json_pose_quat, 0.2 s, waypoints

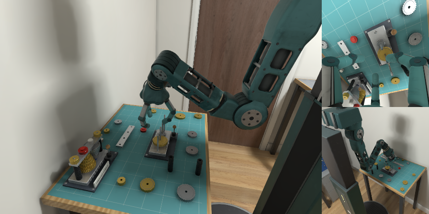R 414 -46 108, 3 -6 -100, -60 80 -6, 58, tips 0 -37 144, 32 19 144, -32 19 144. Base. Camera 287 497 461, 16 -87 -47, -98 -20 3
{"arm": {"position": [0.414, -0.046, 0.108], "rotation": [0.004, -0.315, 0.949, -0.033], "gripper": 0.058, "thumb": [0.000, -0.037, 0.144], "index": [0.032, 0.019, 0.144], "middle": [-0.032, 0.019, 0.144]}, "base": [0.000, 0.000, 0.000]}

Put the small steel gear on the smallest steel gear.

{"arm": {"position": [0.502, -0.095, 0.090], "rotation": [0.003, -0.321, 0.946, -0.036], "gripper": 0.059, "middle": [-0.032, 0.018, 0.145]}}
